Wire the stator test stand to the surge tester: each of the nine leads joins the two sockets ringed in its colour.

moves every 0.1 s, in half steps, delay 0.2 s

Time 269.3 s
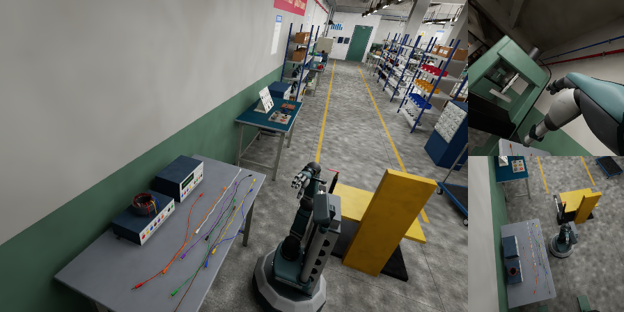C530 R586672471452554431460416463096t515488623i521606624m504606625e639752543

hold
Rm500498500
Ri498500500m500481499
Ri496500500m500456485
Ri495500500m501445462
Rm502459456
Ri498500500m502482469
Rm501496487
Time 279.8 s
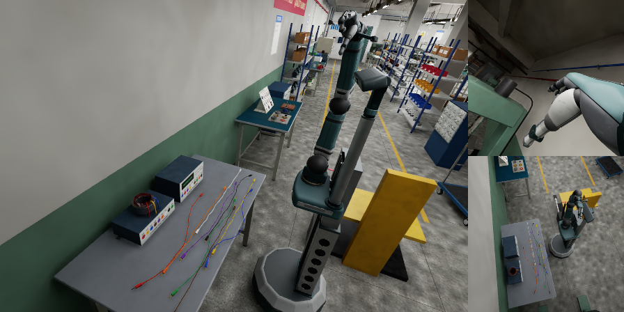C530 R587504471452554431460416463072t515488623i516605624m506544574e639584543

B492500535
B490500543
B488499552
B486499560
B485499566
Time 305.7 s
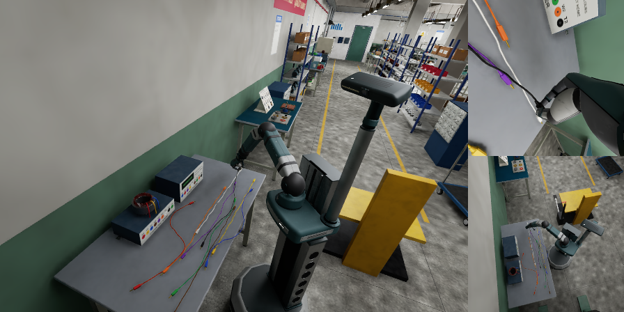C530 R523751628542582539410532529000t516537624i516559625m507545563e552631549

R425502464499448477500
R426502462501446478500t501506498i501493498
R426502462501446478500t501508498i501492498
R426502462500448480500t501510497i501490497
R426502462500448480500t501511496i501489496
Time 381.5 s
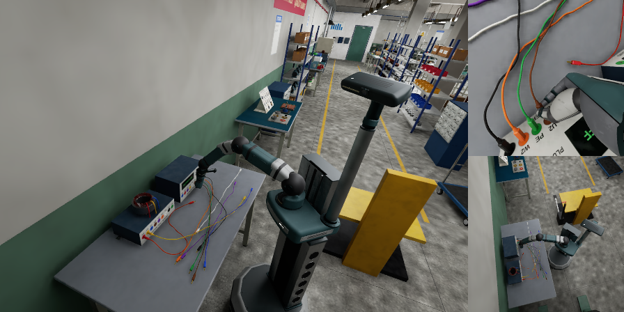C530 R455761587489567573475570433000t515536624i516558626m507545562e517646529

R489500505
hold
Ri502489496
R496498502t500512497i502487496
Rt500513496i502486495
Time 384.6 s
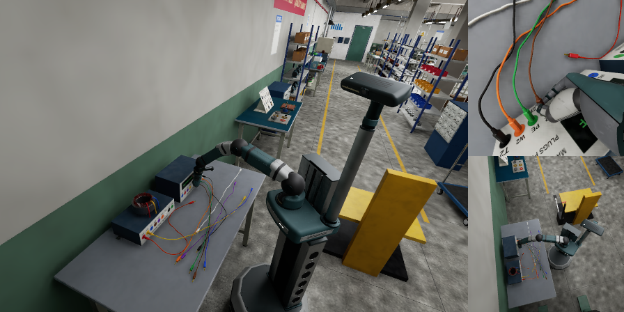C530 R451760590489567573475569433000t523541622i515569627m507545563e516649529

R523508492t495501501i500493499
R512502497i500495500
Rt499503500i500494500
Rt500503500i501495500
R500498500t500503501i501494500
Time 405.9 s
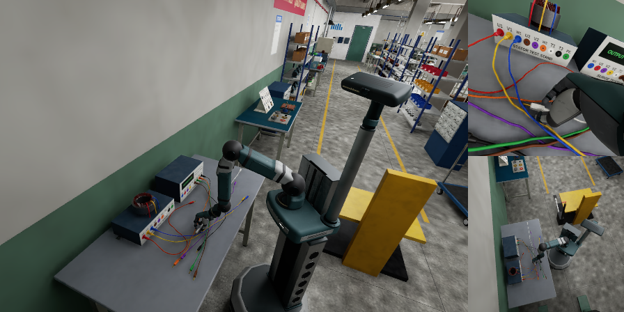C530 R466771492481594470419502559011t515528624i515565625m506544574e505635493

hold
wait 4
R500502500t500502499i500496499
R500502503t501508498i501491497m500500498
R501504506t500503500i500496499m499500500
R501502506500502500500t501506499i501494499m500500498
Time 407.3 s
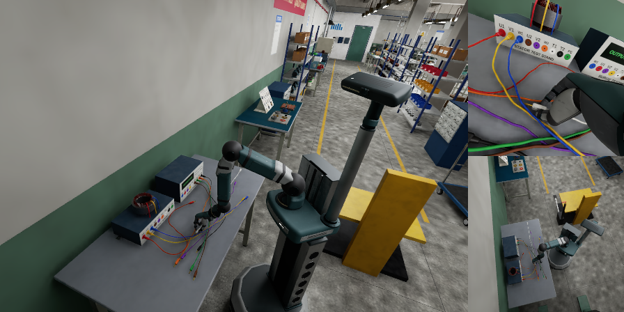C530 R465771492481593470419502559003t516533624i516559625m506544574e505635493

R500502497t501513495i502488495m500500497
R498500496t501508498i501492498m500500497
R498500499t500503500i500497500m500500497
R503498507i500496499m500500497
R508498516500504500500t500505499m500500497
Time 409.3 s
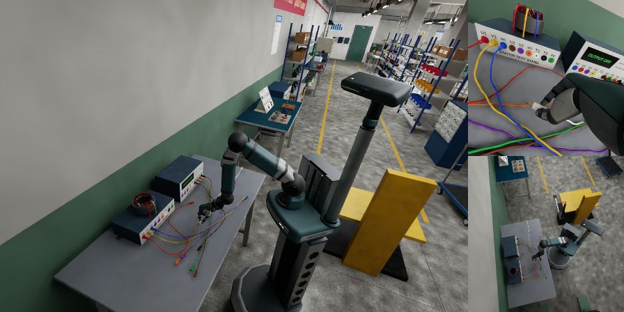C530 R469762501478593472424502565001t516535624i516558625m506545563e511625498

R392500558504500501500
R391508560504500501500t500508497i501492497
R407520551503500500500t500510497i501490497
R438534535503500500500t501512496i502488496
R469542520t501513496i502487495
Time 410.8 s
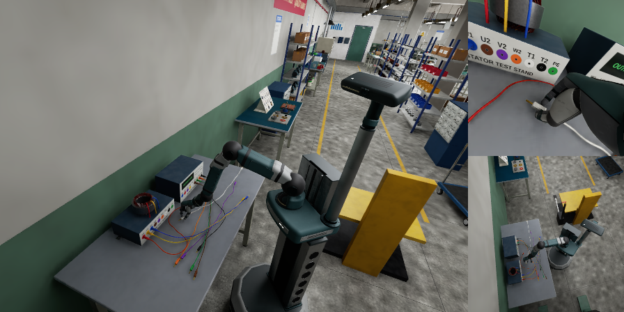C530 R440771516479595476424500565008t515530624i516563625m506544564e505641503

Rm500500505
R500498500
R500490500m500500502
R500480500t500501500m500500502
R500464500
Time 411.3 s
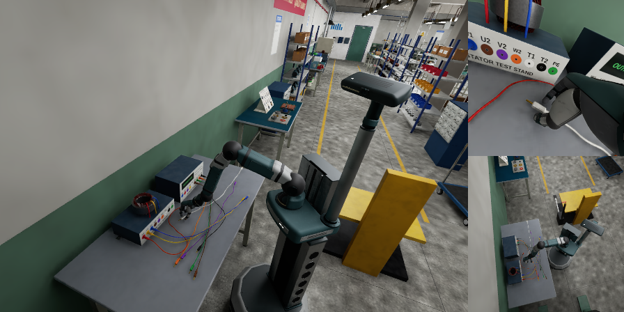C530 R440771516479595476424500565015t515526624i515567625m507543572e505640503

R500450500
R500444500
R500446500
R500458500
R500470500
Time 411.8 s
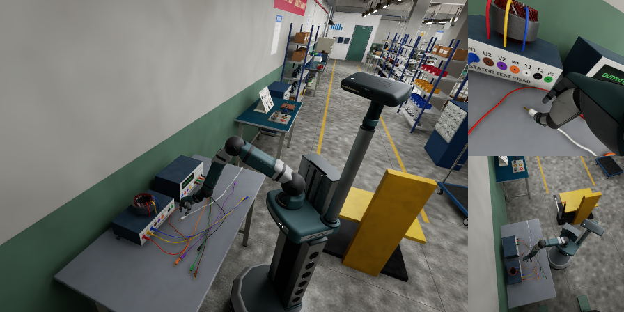C530 R440762516479595476424500565014t515526624i515567625m507543574e508632502

R500486500
R498494499
hold
hold
R507500480500498500500
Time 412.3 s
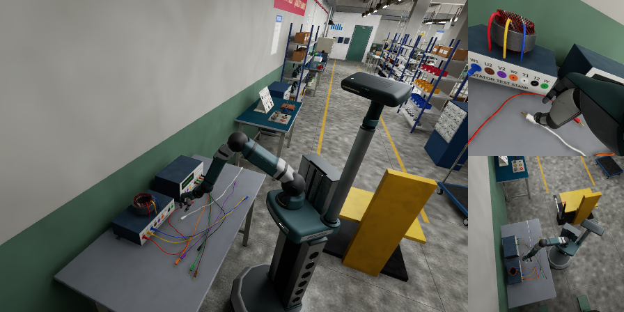C530 R440755516479595476424500565014t515526624i515567625m507543574e511627502

R515498459499496502500
R525496424497490500500
R532494397496486502500
R536494381496484502500
R540496376496482502500
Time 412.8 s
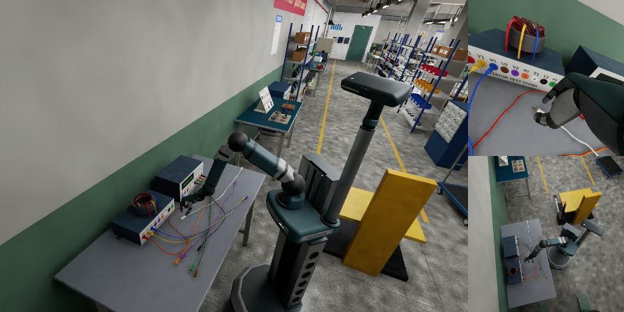C530 R443754506480594473421500561014t515526624i515567625m507543574e511625498

R539494373494480501500
R539496370494480501500
R539494370493478503500
R539494370493478503500
R538496372494478501500
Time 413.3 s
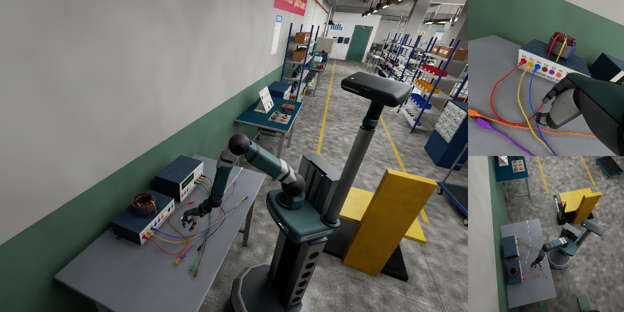C530 R454753475483593467412501548014t515526624i515567625m507543574e512620483

R535502375494478501500
R534514384494478501500
R532526397496480499500
R526538415496484499500
R519542435496488499500
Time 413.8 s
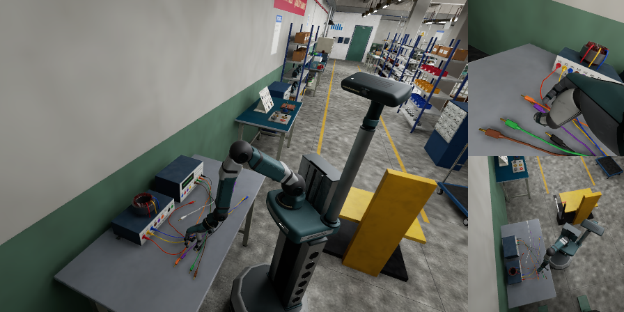C530 R463754445489591460404501530014t515526624i515567625m507543574e513620465

R514538456497492500500
R509526474
R504512488
hold
R501500498500500500500
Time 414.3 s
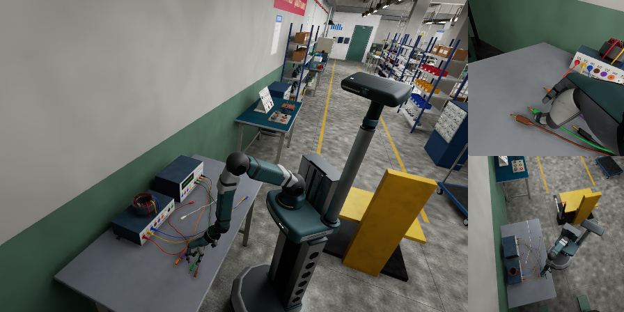C530 R467763433492590457402502522014t515526624i515567625m507543574e510628456

hold
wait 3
R503504495500498500500t500501500i500499500
R509510487t500506499i501493499m500500499
R515520479498496499500t500502500i500498500m499500500
R519526474497494500500t500507498i501493498m500500498
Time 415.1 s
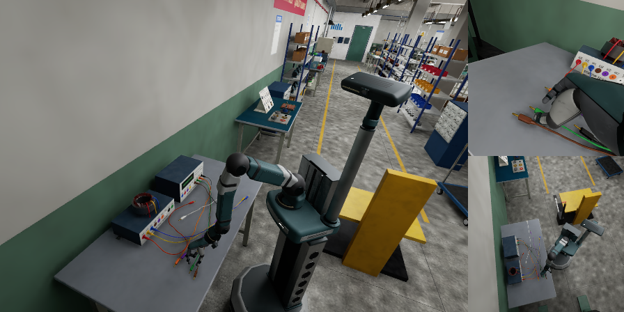C530 R468763432493590457402502521013t515527624i515567625m507543574e510629455

R516530477t500501500i500499500m500500501
R512530484499496502500t501506499i501493499m500500499
R506524492t500498501i500501501m500500501
R503516495t500500501i500499501m500501501
R501508498t499500501i499499501
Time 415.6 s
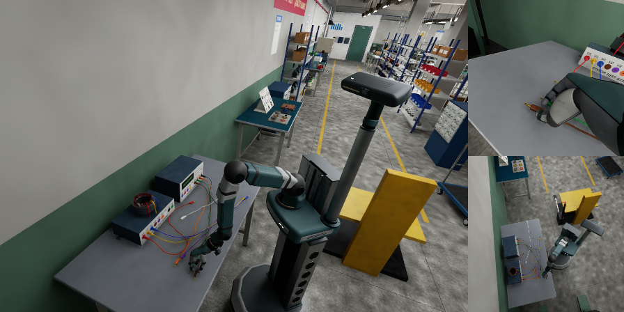C530 R472770427494589456402502517003t516533623i516559624m506543573e509635450

R500502497t500502501i500497501
Rt500503500i500496500
R501502496t500504500i501495500
R501502496501500498500t500502499i500497499
Rt500508498i501491497m500500498
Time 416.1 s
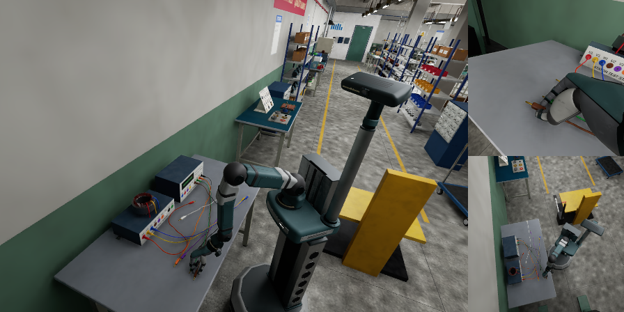C530 R472771426494589455401502517002t515534624i516558626m506544574e508637449

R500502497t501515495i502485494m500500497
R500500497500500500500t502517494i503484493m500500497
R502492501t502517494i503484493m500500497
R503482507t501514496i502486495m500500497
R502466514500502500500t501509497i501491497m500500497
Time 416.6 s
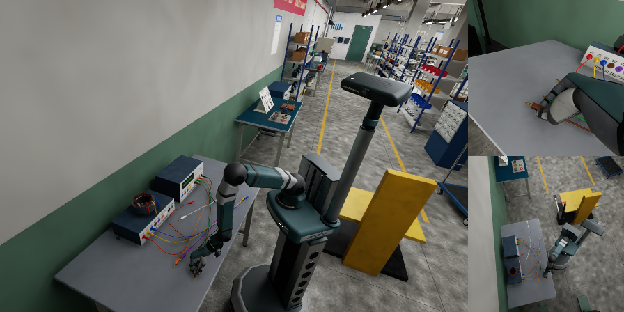C530 R472771425495589455401502517000t515535624i516556625m506544571e508637449

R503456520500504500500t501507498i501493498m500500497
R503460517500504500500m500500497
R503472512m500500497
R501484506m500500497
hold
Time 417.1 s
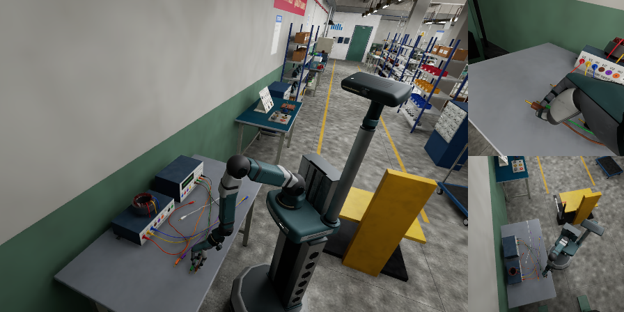C530 R472763429493589456402502519001t515535624i516557626m507544567e511630452

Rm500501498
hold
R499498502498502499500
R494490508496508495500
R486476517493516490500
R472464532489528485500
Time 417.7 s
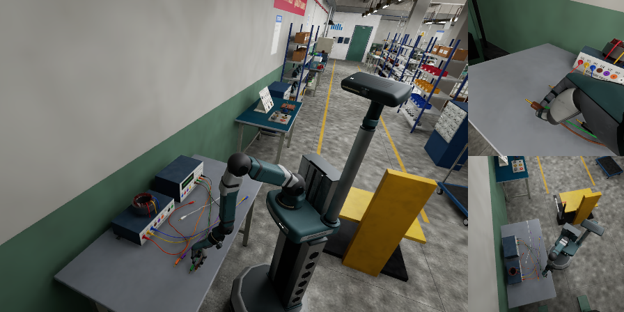C530 R472761429493589456402502519001t515535624i516557626m507545563e512627453

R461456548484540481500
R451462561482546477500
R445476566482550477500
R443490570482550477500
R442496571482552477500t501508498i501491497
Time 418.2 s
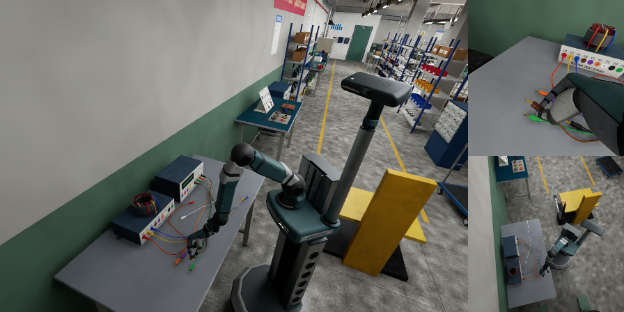C530 R465753438492585447412519544001t515535624i516557626m507545563e515619461

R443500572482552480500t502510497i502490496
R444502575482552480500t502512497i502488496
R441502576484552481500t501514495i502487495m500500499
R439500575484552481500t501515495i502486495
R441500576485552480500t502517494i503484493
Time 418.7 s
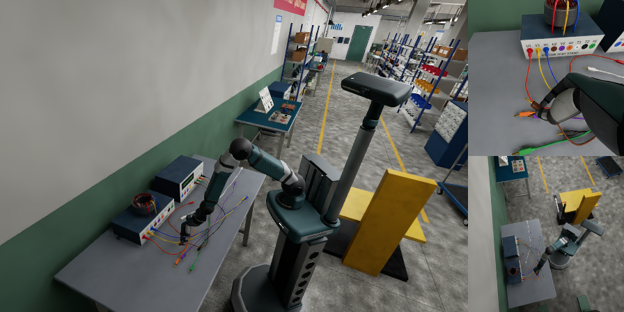C530 R450752455482578439445543571001t516535624i516556625m507545563e513619471

R441500576485552480500
R439504575486552482500
R439508572486552482500
R440518563488550482500
R443528552490546483500
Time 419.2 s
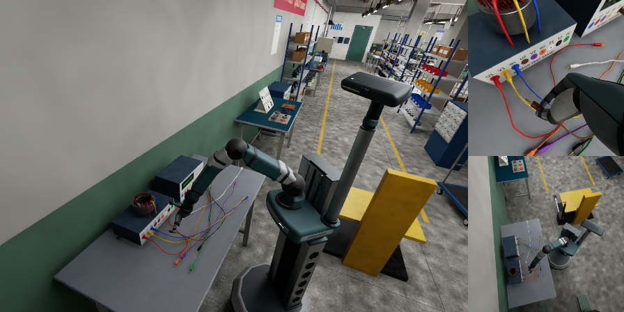C530 R434752473467573441490560579000t516535624i516556625m507545563e508625480

R449536540492536487500
R459536527496526492500
R472530515498514496500
R483520510498506499500
R492510504t502511496i502489496
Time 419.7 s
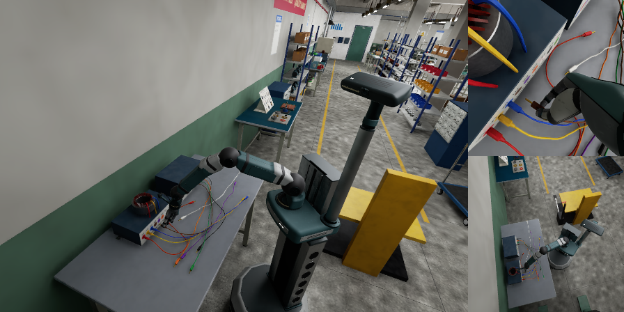C530 R419759485457574448526565571000t515535624i516556625m507545563e502641485

Rt501507498i501493498
hold
hold
hold
hold
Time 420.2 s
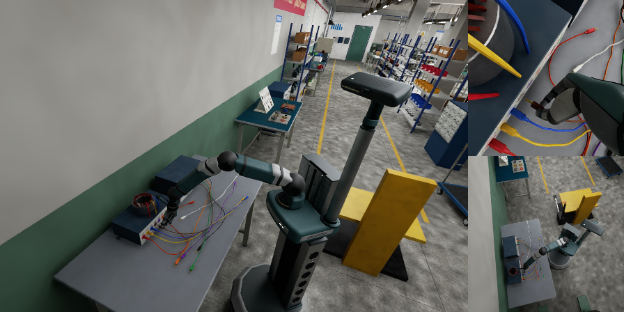C530 R417762486456574449529565570001t516535624i516557626m507545563e500645485

hold
R496500502501498498500
R491500506501496496500
R490500507500496497500
R491500506
R489500505
R488500503500500500500
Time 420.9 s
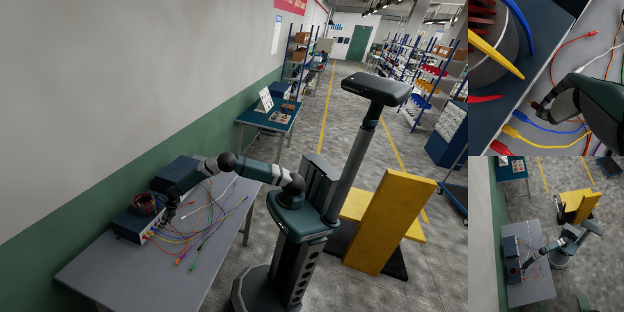C530 R416762487458575448528565571001t516535624i516557626m507545563e500647486

R487500505
R490500503
R493500503t502508498i501491497
R494500501t503510497i502490496
Rt503512497i502488496
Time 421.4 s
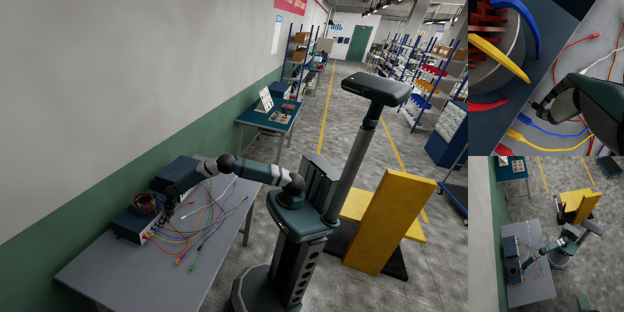C530 R413762488459575448528565571001t514535624i516557626m507545563e499650486

R494498501t503513496i502487495
Rt504515495i503485494
Rt504516494i503483493
Rt505519493i504480492
R490498503t506528487i505471485m500500501
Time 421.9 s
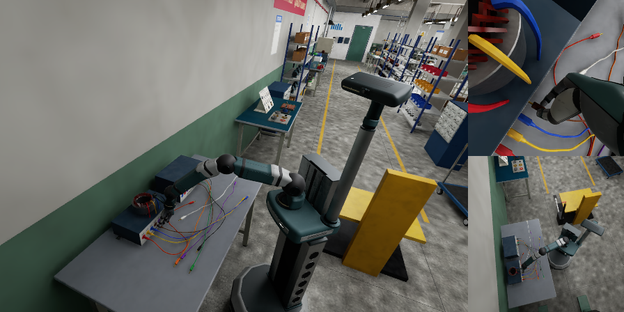C530 R413762488459575448528564571000t514536624i516557625m507545563e499650486

R485498504t506529487i504469484
R482496504t507528487i500468483
R482498504t510528487i504468483m500500499
R482498504
Rt510522491i505476489
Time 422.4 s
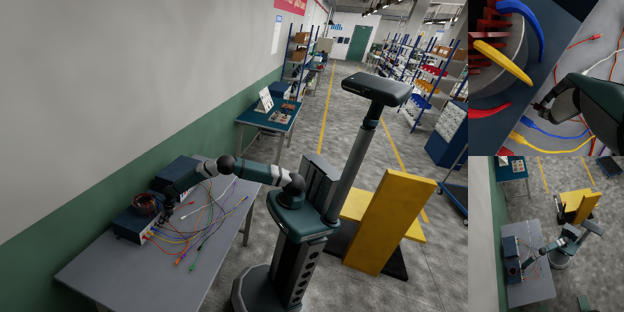C530 R412762489459575448529564571000t510538623i516557626m507545563e499652487

Rt504508498i501491497m500500501
R488498499t501499500i500501500
R493498500t501497500i500503500
R502500497t501495500i500504500
R512498494500498500500t504494500i500505499m500498503
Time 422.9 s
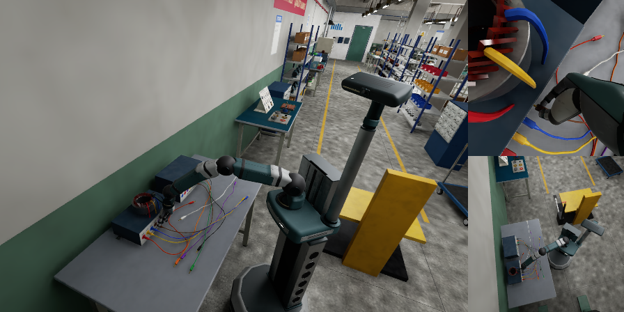C530 R411762489459575448529564571000t509537623i516558626m507545563e499653487

R520500490t505496501m500499503
R523498485m500499507
R522496484t503504501i500497500m499500508
R515496489i500497500
R507498493t501505500i500497500
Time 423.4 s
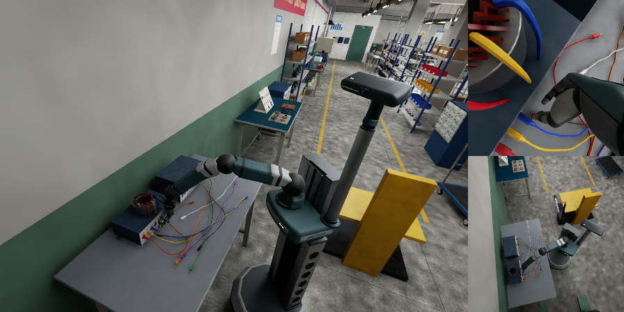C530 R414761487459575448528565571008t514530624i516564625m507544567e499649486

R502500497500502500500t500505500i500496500
Rt500504500m500500501
R498498499500500500500t500504500i500496500
R497498500t500504500i500496500
R493498503t500504500i501496500
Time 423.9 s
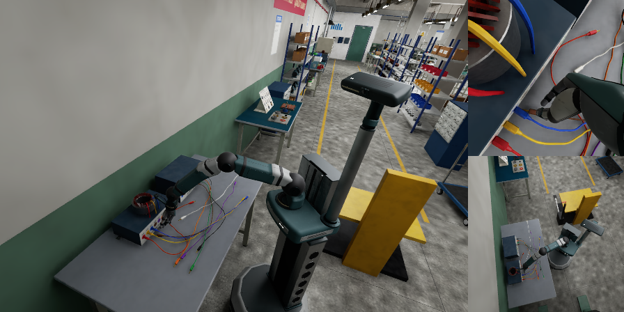C530 R416761485458575448528565571000t515537624i516559625m506544574e500646485

R492500504t500504500i501496500
R487498505i501496500
R481498506t500504499i500496499
R480496508t501515494i502486494m500500498
R481498506t501509497i501493497m500500497
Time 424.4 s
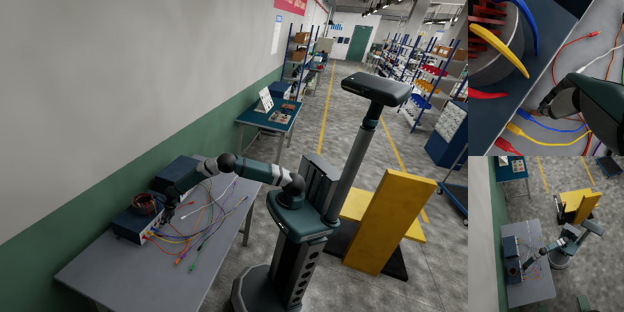C530 R414761486459575448528565571000t515541625i517554626m506544574e500648485

R487500505t500505499i500497499m500500497
R494502505t501503499i501497499m500500497
Rm500500497
R500502500m500500497
Rt500503498i500497499
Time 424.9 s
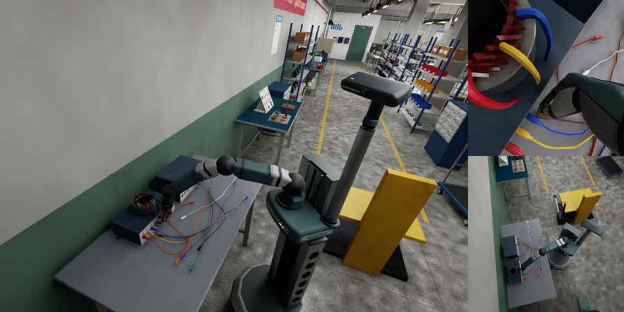C530 R410760487459575448528565571000t515543625i516554626m506544571e499652486

Ri500497499
hold
R507500500500498503500t500497500i500503500m500500501
R513500499501494506500t500486501i499513501m500499503
R516500499505486513500t500479500i499519500m500500505
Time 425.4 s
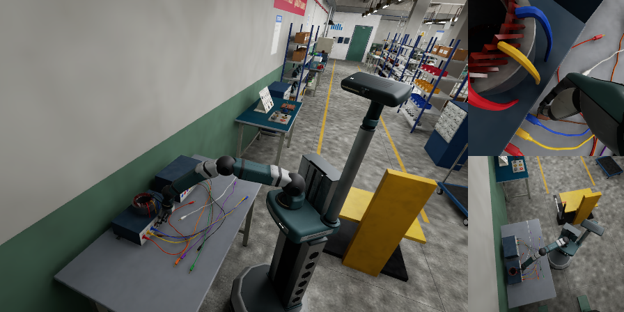C530 R410761487459575448528565571000t515542624i516554625m506544568e499652486

R514500500508478523500t500482500i499517500m500500505
R514502500512472531500m500500502
R510500500516468536500m500500501
R508500499520466537500m500500501
R507502500523466536500
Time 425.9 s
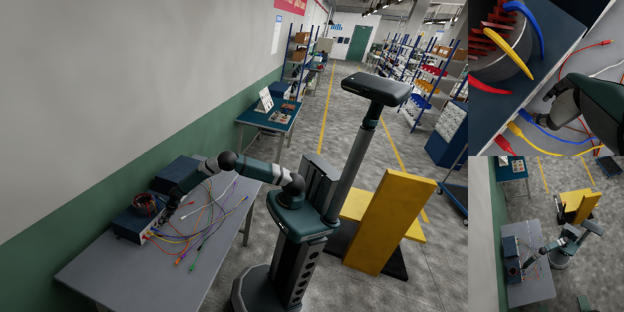C530 R413761487455571446507564577022t515522624i516573626m506544574e501645486

R506504502525468537500i499499500
R504506501526470536500
R503508500529470535500i500499500
R500506500530472537500
R500506500530476537500t500501500
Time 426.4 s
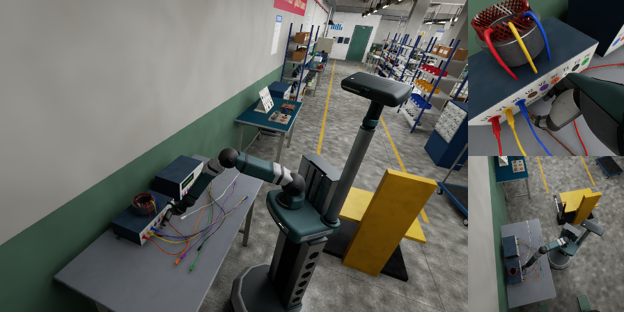C530 R415761487449566445465543583024t515520624i515574626m506544574e501642487

R500506500530478534500
R500504500524484525500
R498502499517490517500
hold
R500502500502498504500
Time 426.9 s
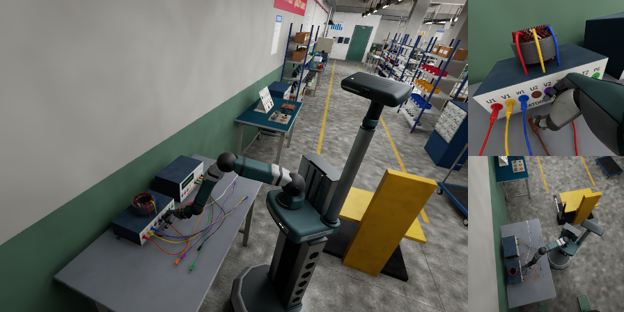C530 R415763488442565451440508580023t515521624i515574626m506544574e500649488

hold
hold
R500498500500500500500
hold
hold
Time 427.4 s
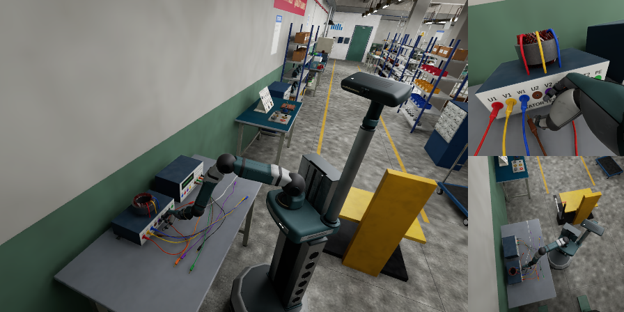C530 R414763488440564452439502579023t515521624i515574626m506544574e499650488

hold
R505508493t500501500i500497500
R508514486500498500500t501507499i501492498m500500498
R512524477500496500500t500502500i500497499m500500499
R508530471500496500500t501508499i501492499m500500498
R500532473500496500500t500501500i500500501m500500501
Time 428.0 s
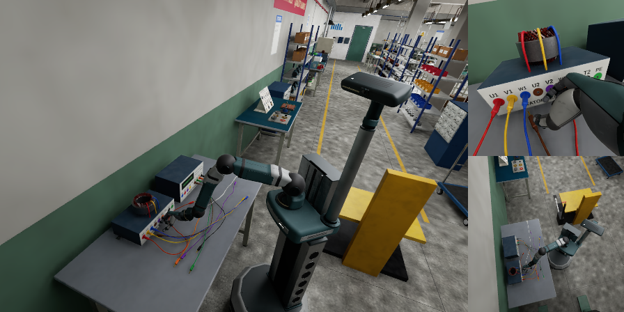C530 R415765486441564451438502578017t515524624i516569625m506544573e499651487

R489528477500496500500t500507499i500494499m500500499
R487522483t499496501i499505501m500500502
R488512489502496497500t499501501i499498501
R491502496512490487500t499496501
R493496500524482473500t500498500i500496500
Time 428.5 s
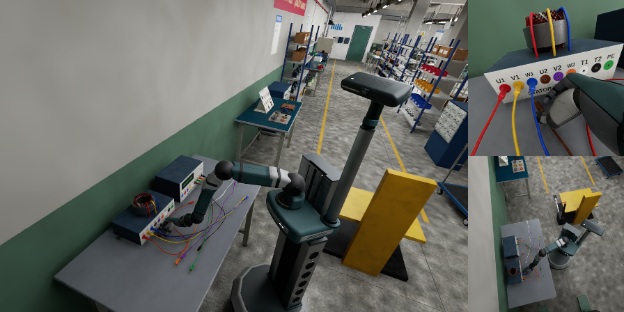C530 R414772480443564449435502576013t515527624i516567625m506543574e498658484

R493496500532474469500t500504500i500496499
R494496498535470468500t501510498i501492497m500500497
R493496495533466472500
R493496495533464474500i500495499m500500497
R493496495532462479500m500500497
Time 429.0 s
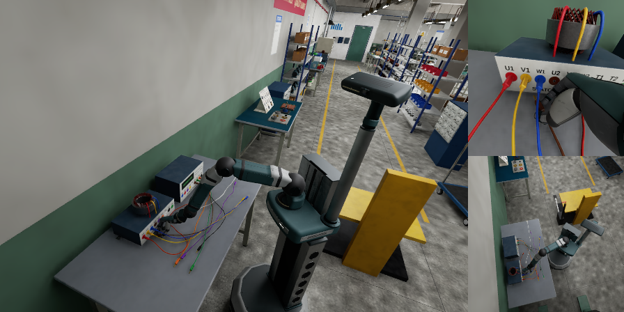C530 R414772480469585458422502562005t516531624i516560624m506543573e499652484

R496496495529466484500m500500497
R501500498505492496500t500503500i501497499m500500497
R505502503480524510500m500500497
R510504507467542523500t500501500i500498500m500500497
R510504507464540526500i500499500
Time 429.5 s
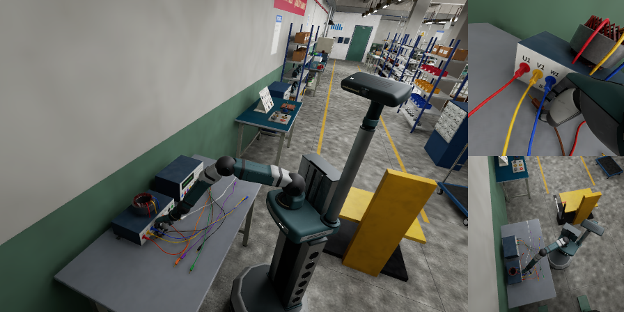C530 R414772479487594469411502546003t516533623i516558624m506544568e499651483

R508502506477526518500i499500500
R505502506t500501500i500499500m500500501
R504500505
R502500504t500502500i500498500
R502500501t500504499i500496499m500501500
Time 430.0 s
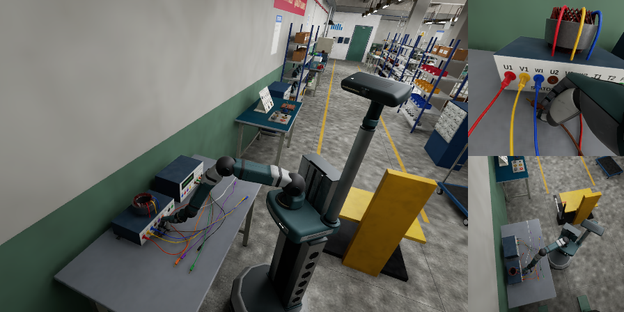C530 R415772481465584457424502565003t516533624i516559625m506544567e499652484

Rt500505499i500495498m500501498
R500500497t500505499i501494498
Rm500500497
Rm500500498
Rt501505499
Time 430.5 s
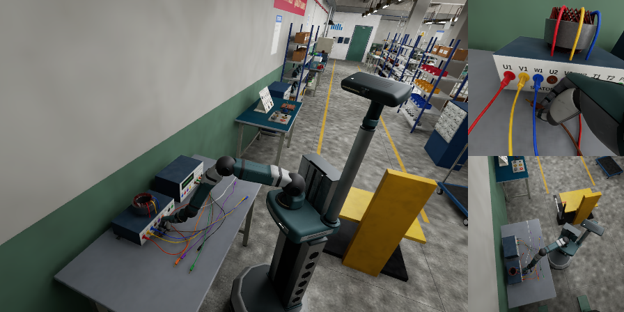C530 R415772481466584457424502564002t516534624i516557624m507545565e499652484

R504500505500502500500
R511500513
R521498522500504500500
R530494531500506500500
R533486536500508500500
R535480537500508500500
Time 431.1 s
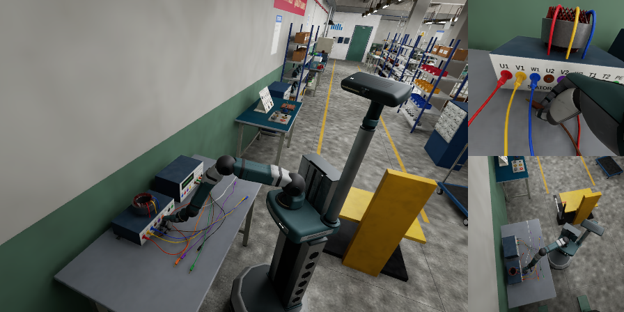C530 R417772483465584458425502566002t516534624i516558624m507545564e499651485

R534472534500506500500
R535470530500506500500
R528474523500506500500
R520482517
R510490510
